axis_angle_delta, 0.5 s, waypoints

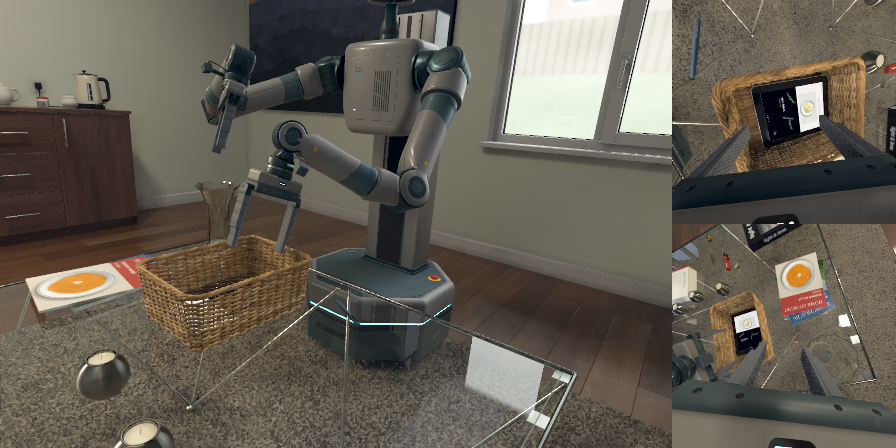R 614 -148 355, 40 14 -91, -37 -88 -30, 64. L 698 125 157, 31 -6 -95, 95 -4 32, 128. Camera 1251 831 462, -73 -62 -27, -66 75 5

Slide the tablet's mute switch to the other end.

right position: 0.0 0.0 0.0; rotation: -0.86 -0.50 -0.10 0.1
left position: -0.7 0.2 5.4; rotation: -0.10 -0.99 0.01 4.0
